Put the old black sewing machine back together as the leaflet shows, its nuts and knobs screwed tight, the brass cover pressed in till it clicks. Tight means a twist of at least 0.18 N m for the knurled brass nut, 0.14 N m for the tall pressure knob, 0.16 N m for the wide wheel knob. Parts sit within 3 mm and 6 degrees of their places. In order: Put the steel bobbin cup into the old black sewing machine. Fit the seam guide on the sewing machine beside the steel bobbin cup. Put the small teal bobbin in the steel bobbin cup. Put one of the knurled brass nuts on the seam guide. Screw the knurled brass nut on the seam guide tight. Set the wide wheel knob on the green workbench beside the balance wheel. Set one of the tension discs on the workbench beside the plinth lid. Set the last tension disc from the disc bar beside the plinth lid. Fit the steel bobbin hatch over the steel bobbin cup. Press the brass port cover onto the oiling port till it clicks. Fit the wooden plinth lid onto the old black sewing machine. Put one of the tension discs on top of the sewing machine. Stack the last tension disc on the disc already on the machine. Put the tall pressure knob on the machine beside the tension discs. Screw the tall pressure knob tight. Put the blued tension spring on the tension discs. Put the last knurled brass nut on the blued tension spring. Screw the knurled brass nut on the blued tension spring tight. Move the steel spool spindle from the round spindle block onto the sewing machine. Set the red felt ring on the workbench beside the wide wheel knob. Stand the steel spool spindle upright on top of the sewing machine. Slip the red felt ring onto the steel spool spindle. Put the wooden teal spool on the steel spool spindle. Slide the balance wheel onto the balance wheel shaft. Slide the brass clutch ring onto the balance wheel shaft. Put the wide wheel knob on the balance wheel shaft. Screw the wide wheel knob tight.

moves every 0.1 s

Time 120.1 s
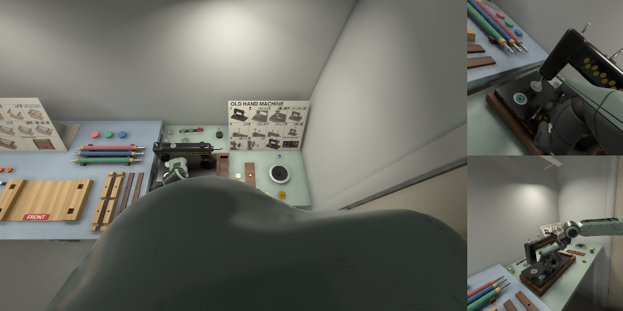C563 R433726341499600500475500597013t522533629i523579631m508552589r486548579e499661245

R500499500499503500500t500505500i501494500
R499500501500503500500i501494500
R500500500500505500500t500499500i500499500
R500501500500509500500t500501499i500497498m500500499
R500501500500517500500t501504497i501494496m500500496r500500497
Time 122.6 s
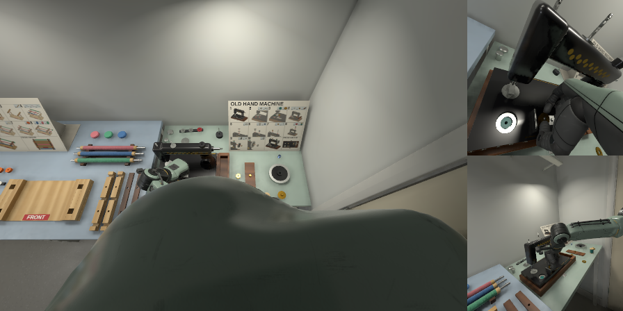C563 R434725341500600500553500585008t520536629i525573631m508554576r486552567e486659256

R501500498500515500500
R501501498500517500500t506517491i501485492
R500501498500517500500
R500500498499518500500
R500500498499517500500
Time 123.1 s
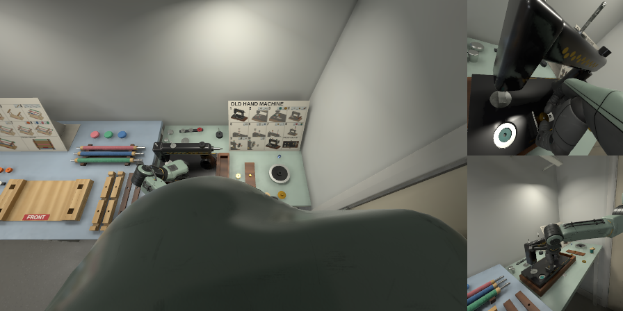C563 R434725340499600500576500565008t521536629i524573631m508554576r486552567e479657262

R500500499500510499500
hold
hold
R499500499500508500500
R499500499500515501500
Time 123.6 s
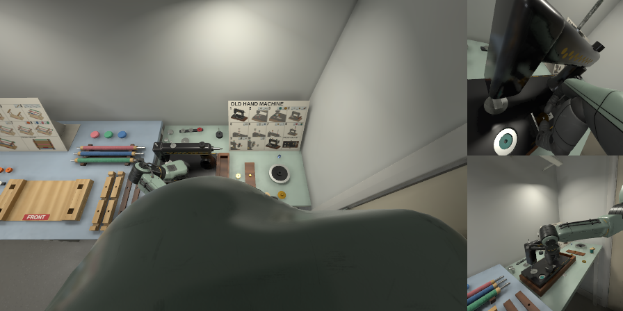C563 R434725340500600500582500557008t521536629i524573631m508554576r486552567e476656265

R499500499499518500500
R499500499499518500500
R499500499500518500500t507517491i503486493
R499500498500517500500
R499500498500511500500
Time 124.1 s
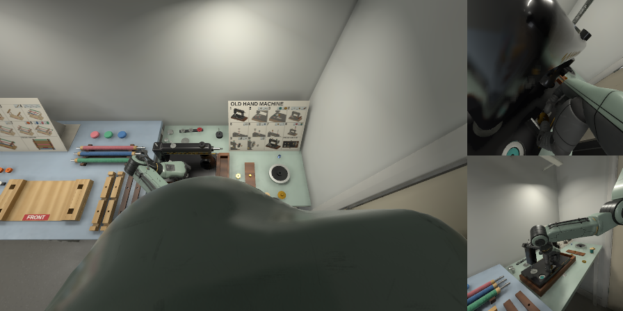C563 R434725340500600500597500525008t519536629i525573631m508554576r486552567e468652272

hold
hold
R499501501t506513494i500489495
R499501502500499501500t502505498i500496498
R499501502500495501500t501500500i501500500
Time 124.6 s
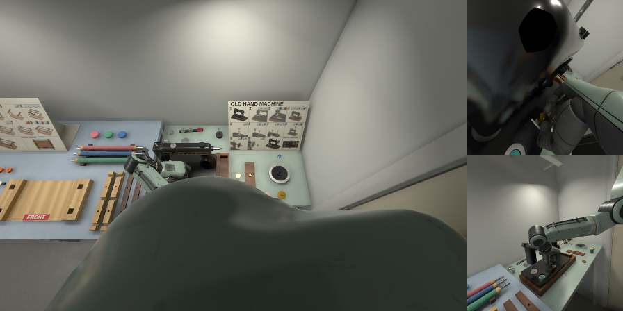C563 R434725340500600500597500523008t519536629i524573631m508554576r486552567e468652273

R499501501500490500500t501499500i501501500
R499501502500477500500t500498500
R499500501500463501500t500498500i500502500
R500500500500457501500t500496500i500503500
R500500500501458500500t500495500i500504500
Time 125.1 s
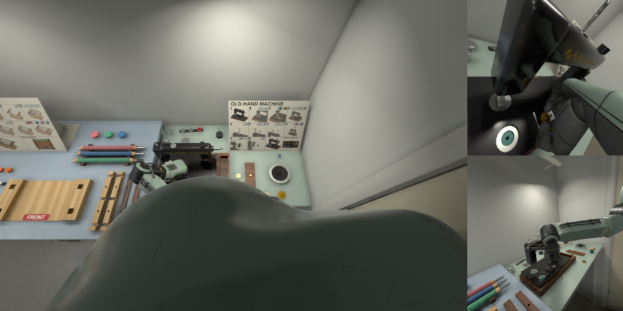C563 R433725340500600499573501568012t520534629i525576631m508554576r486552567e479657262

R500499500501470500500t501498500i499504500m500499503r500499503
R500500500501487500500t502501500m500499507r500499506
Ri498501500m500500507r500499506
Rm500500507r500499506
Rt501501500i499499500m500500508r500498507
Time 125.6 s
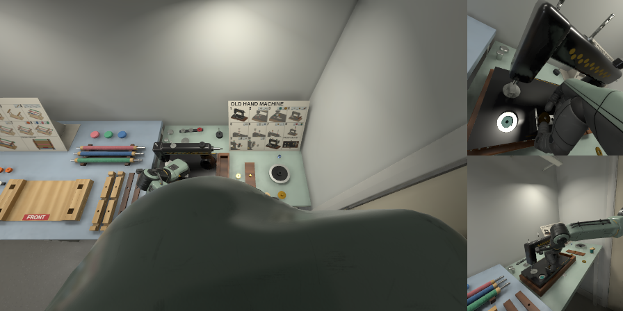C563 R434726340500600500553500585014t521533629i523580631m508553584r486550574e486659256

R501499501501501501500t501504500i500495500
Rt501505500i501494500
R500500501500501501500i501494500
R499500501500502501500t500499500i501494500
R500500501500504500500t500499499i500498499
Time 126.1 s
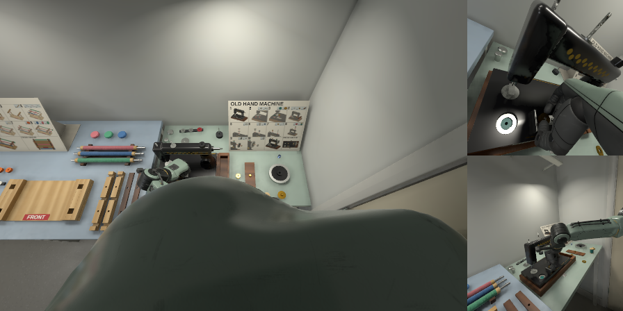C563 R433725341499600500554500584008t522535629i524574632m508553590r486549580e486659257

R500500500500505500500t501506497i501493496m500500497r500500498
R500500499500507500500t502513494i502488493m500499496r500500496
R500500499500511500500t502516493i503485491
R501500499500514500500m500500496r500500497
R501500499500515499500t504517492i503482490m500500496r500500497
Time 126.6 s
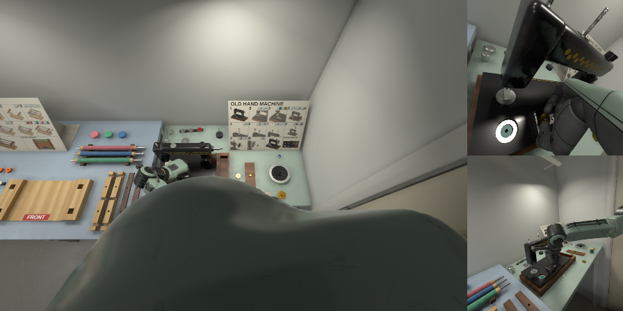C563 R433725341498600501566500575008t520535629i524574632m508552586r486549576e482658260

R501500498499515499500m500500496r500500497
R502500497499515500500t507517492m500500496r500501497
R503500497500511500500m500500496r500501497
hold
Rm500501497r500501497
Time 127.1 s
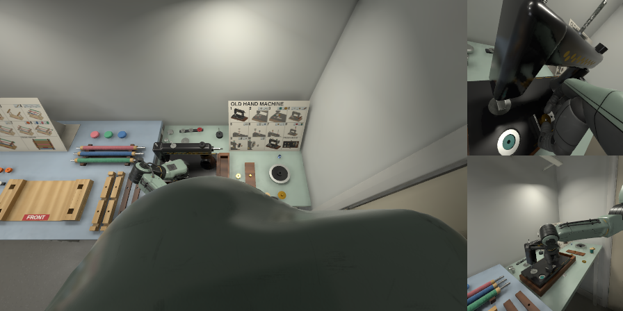C563 R433725341499600501581501559008t517536629i524574632m508552579r486550571e477657263

hold
hold
R503501496499507499500t510517491m500501499r500501499
R503501496499514500500
R502501495500518500500
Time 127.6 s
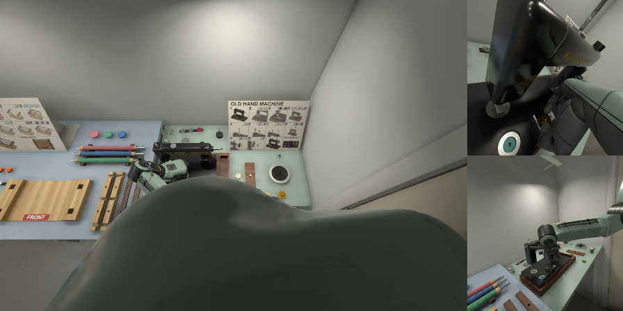C563 R433725341499600500584501554009t517536629i524574632m508554576r486551568e475656266

R502500495500519499500
R502500495499519499500
R502500494499519500500
R502500493499514500500
hold
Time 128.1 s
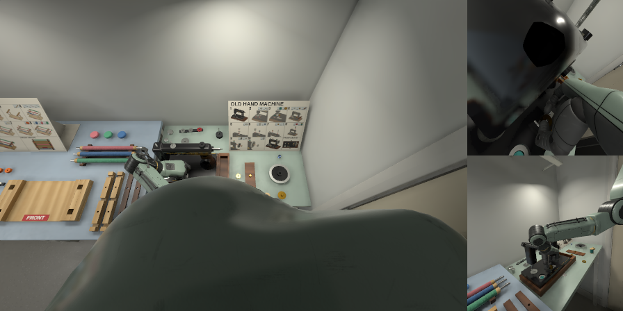C563 R433725341499600501597501523008t521536629i524573632m508554576r486551568e468652272

R502500492t503517492
hold
R500499498500500500500
hold
hold
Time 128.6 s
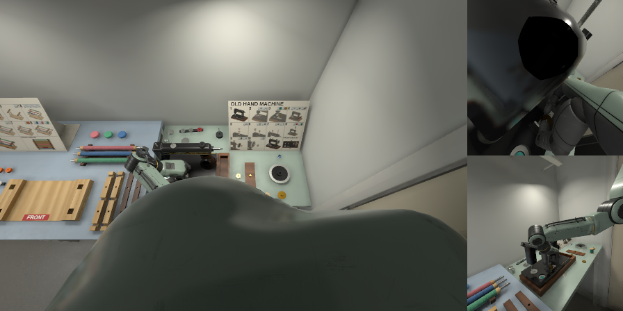C563 R433725342499600501597501523008t521536629i524573632m508554576r486551568e468652273

hold
hold
R500500499
hold
hold
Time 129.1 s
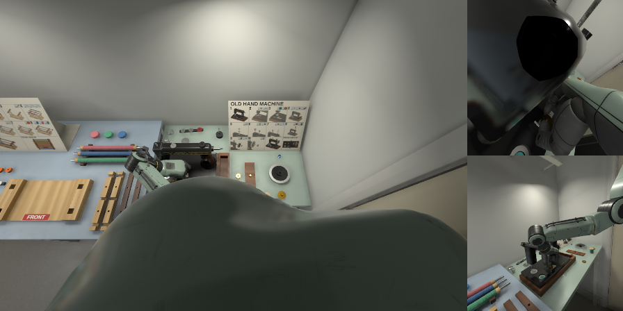C563 R433725342499600501597501523008t521536629i524573632m508554576r486551568e468652274

hold
R500500500
hold
hold
hold
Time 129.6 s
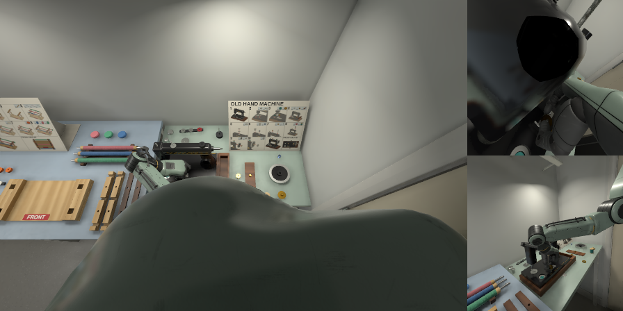C563 R433725342499600501597501523008t520536629i524572632m508554576r486551568e468652274

R501500496500501500500t503512495i502488494
R501500492500503499500t501504499i501496499
R502500492499502499500t500499500i500501500
R502498492499500500500
R501491492501499500500t499499500i499502500
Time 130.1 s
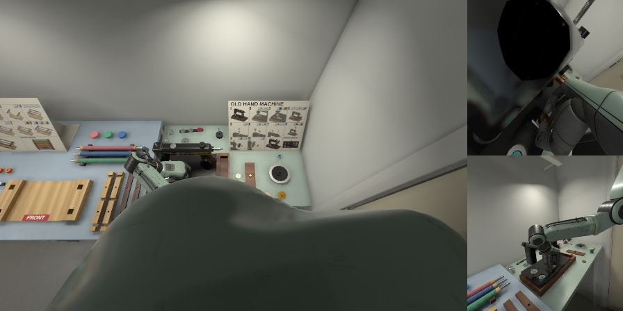C563 R434724340499600501598501521009t521535629i524573632m508554576r486551568e468652272

R498482495503498500500t499499500
R496474492503493500500t501496499i499506499m500499505r500498505
R494467489503486500500t501496499i499507499m500498509r500499506
R490460485501478500500t501498500i499505499m500498509r500499506
R488454484498473498500t501501500m500500507r500499506
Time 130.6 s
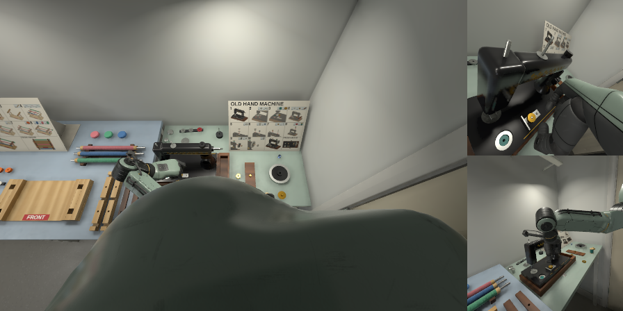C563 R430706334498600504589500546016t521531629i523580631m508552586r486550575e474656264

R484450489496471496500m499501504r500499505
R480448498497472495500m499501503r500499504
R478451511498476496500
R478455524498482498500m500500501
R484461535499489500500
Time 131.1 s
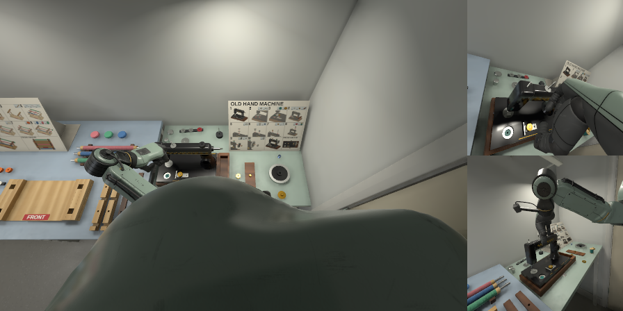C563 R420680339503600500561498579015t522532629i523581631m508553589r487548579e470655265

R492470542500494503500
R500481539
R505488530500500502500
R505494519
R503497510501501500500
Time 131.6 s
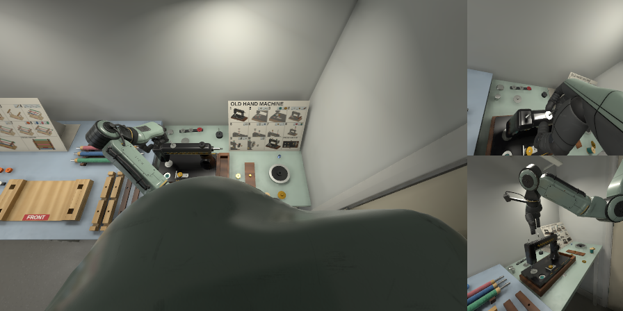C563 R420672355500600499559501581015t522533629i523581631m508553589r487548579e464649276

R501499504
hold
hold
hold
B505500500
B516500500
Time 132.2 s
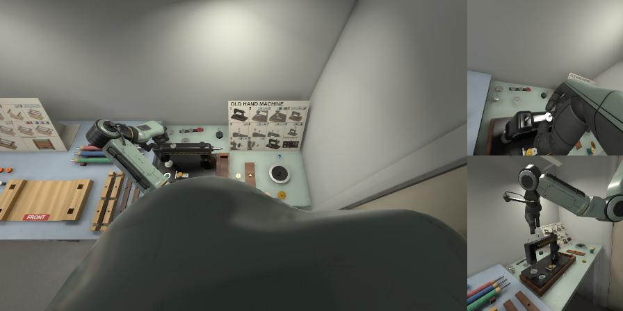C563 R420671356500600500559500581015t522533629i523581631m508553589r487548579e464649277

B529500500
B540500500
B548500500
B552500500
B551500500
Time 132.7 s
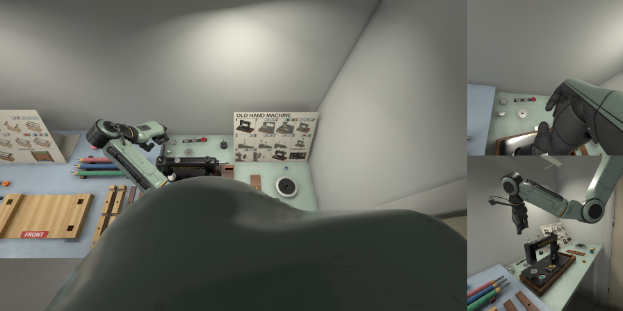C563 R420672356500600500559500581015t522533629i523581631m508553589r487548579e464649276

B547500500
B539500500
B529500499
B516500499
hold
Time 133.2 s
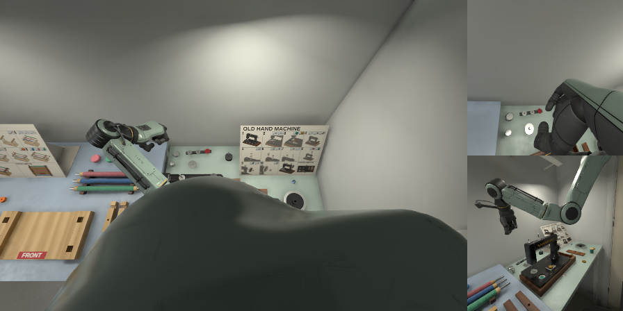C563 R420672355501600499559500581015t522533629i523581631m508553589r487548579e464649275

hold
hold
hold
hold
hold
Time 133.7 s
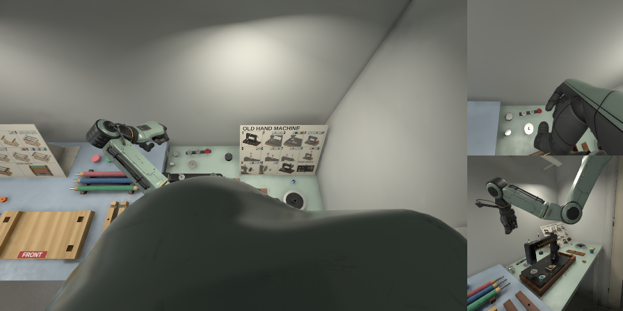C563 R420672356500600500559500581015t522533629i523581631m508553589r487548579e464649276

Rt500497504i499503506
Rt501487515i497516516
Rt502470520i497532518
Rt499463513i498536509
Rt498470503i500521501
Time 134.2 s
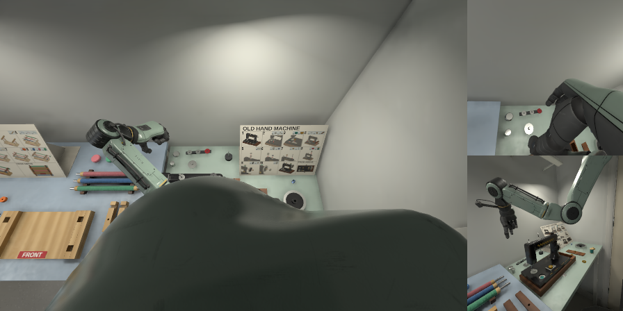C563 R420672356500600500559500581062t523503649i519615650m508553589r487548579e464649277

Rt497485498i501510498
Rt498494499
hold
Ri500501500
hold
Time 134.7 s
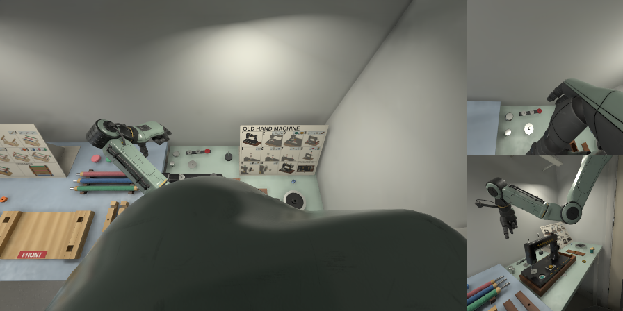C563 R420672356500600500559500581082t520487647i520625648m508553589r487548579e464649277

hold
hold
R500508503t500506501i500499500
R500518507500500499500t500510501i500496501
R500531512499501499500t499512501i499493501
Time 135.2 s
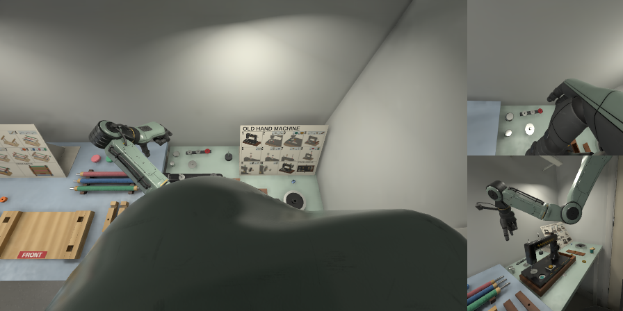C563 R420675357501600500559500581076t520493648i520623649m508553589r487548579e464649277

R500543517499501499500t499511500i499491501
R500551520500501498500t500510500i500490500
R500554521t500510500i500490500
R500554521501499500500t500511500i500490500
R500552521t500511500i500490500
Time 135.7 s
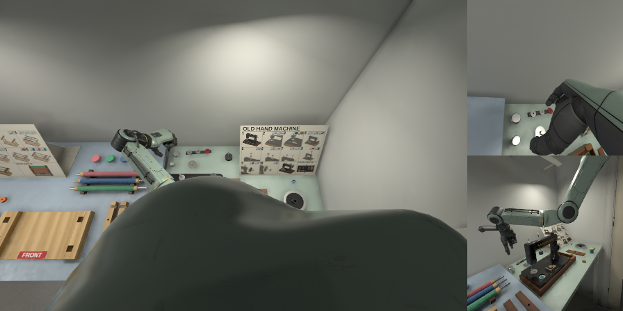C563 R420703368504600498560499580050t519510649i519607650m508553589r487548580e464647281

R499548520501497501500t500511500i500490500
R499545520502495502500t500503500i500490500
R499541517502495503500t500502500i500495500
R499534511501496503500t500502500i500495500
R499526507501498503500t500502500
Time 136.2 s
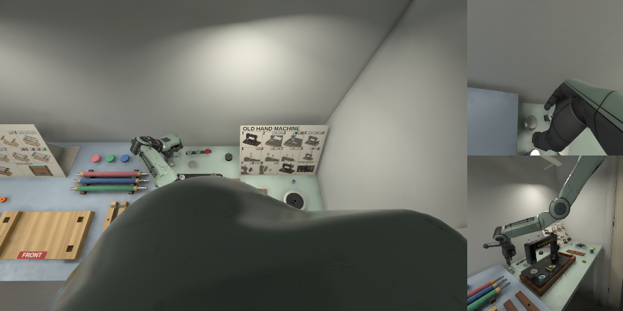C563 R419727377502600499554500584035t519519649i519594650m508553589r487548580e460642289

R500516503t500510499i501488499m500500498r500500498
R500507501t500501500i500498500m500500501r500500501
Rm500500501r500500501
R500500500
hold
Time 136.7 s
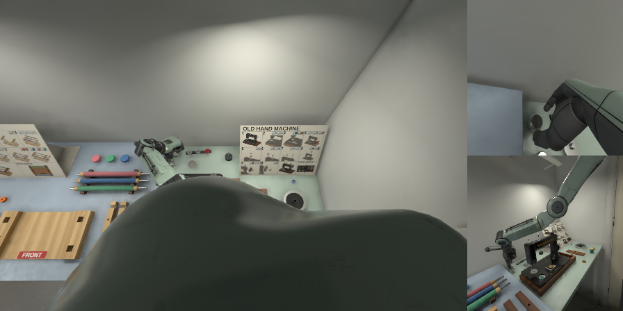C563 R419731378500600500554500584031t519522649i520591650m508552590r487548580e459641291

hold
hold
R499504501501499500500
R498509502
R498511502
R498511501
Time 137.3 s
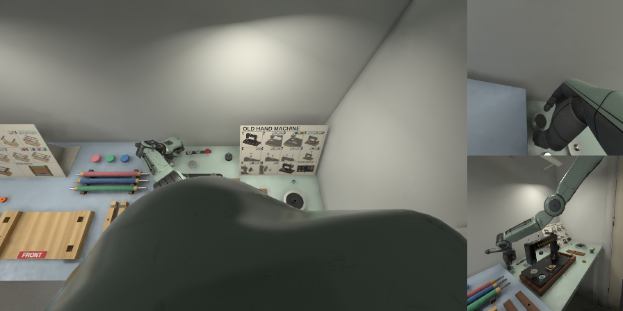C563 R418735379500600500553500585031t519521649i520591650m508552590r487548580e457638293

R499510500
R500507500
hold
hold
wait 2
Rt500504500i500497500
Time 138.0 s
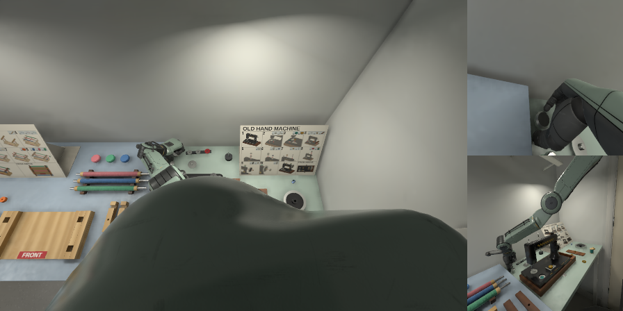C563 R418738379500600501553500585031t519522649i520590650m508552590r487548580e454635296

Rt500505500i500496500
Rt500505500i500496500
Rt500504500i500496500
Rt500504500i500496500
Rt500504500i500496500
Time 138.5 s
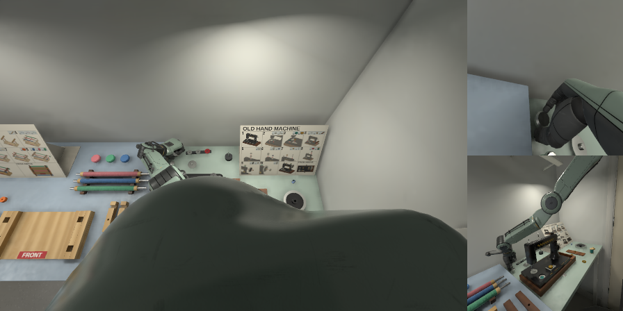C563 R418738379500600501553500585021t520528649i520585650m508552590r487548580e454635296

Rt500499500i500496500
Rt500502499i500497499
Rt501507498i501493498m500500497r500500497
Rt501513498i501490498m500500496r500500496
R500496500t501513498i501489498m500500496
R500489501m500500496r500500496
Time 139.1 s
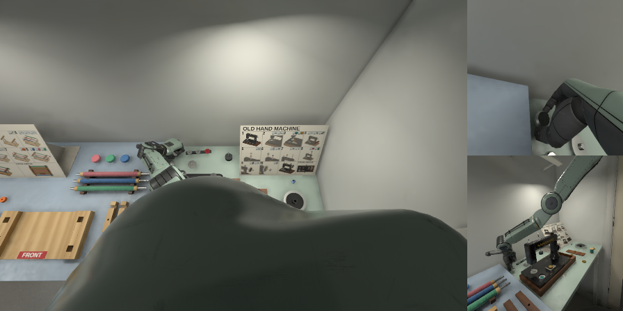C563 R418737379500600501553500585018t520530648i520583650m508553586r487548576e455636295

R500486500i502488498m500500496
R500488500m500500496r500500497
R500493500m500500496r500501497
R500497500
Rm500500497r500501497
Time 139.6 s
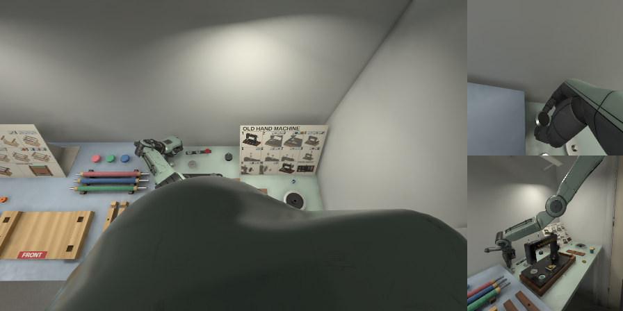C563 R418732379500600501553500585018t520530649i521583650m508553580r487549571e458640292

Rt501512497m500501497r500501497
R500499500
hold
Rm500501499r500502499
R502498499499502500500
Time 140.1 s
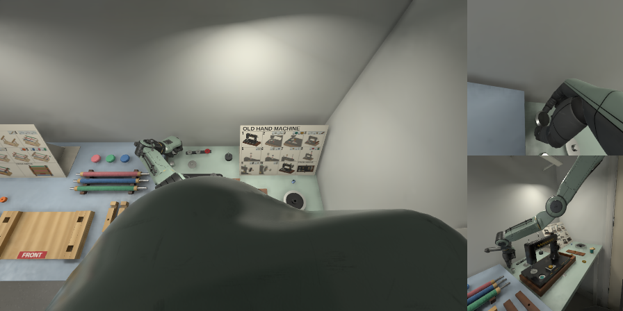C563 R418732379500600501553500585019t520530648i521583650m508554576r486551568e458640292

R507494498496505501500
R516488495492509502500
R524481489487514503500
R530477486485516504500
R534478485488516505500
